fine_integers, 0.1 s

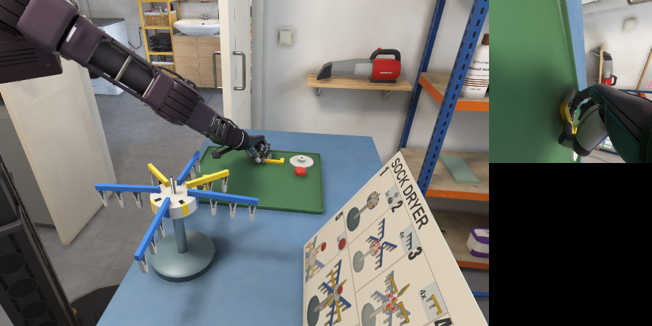R 617 -155 8, 43 -52 -73, 80 60 4, 3, tips 15 26 90, 18 46 91, 5 37 57, -8 34 51, -18 33 46. Base. Camera 22 -865 556, 50 70 -52, 81 -59 -1
61706,-15488,789,11044,21653,-3808,262,1455,2609,9019,1845,4582,9149,530,3679,5667,-845,3404,5135,-1775,3347,4641,0,0,0

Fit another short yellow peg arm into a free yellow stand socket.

61515,-15518,454,11006,21679,-3881,0,1514,3373,8699,1751,3746,8741,530,3676,5497,-849,3408,5022,-1764,3365,4471,14,16,3
